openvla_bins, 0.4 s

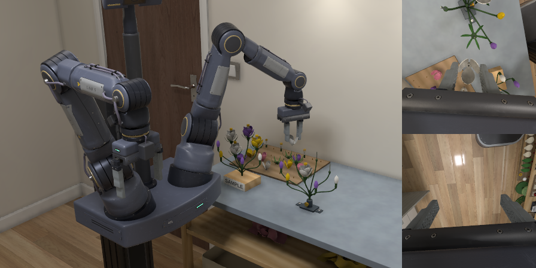R -147 120 1255, 4 93 36, 67 -29 68, 110. L 344 12 1942, 4 93 36, -95 15 -28, 37. Base. Camera 973, -4 -93 -36

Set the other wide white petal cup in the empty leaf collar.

128 128 128 128 128 128 255 135 148 99 128 128 128 84 128 128 128
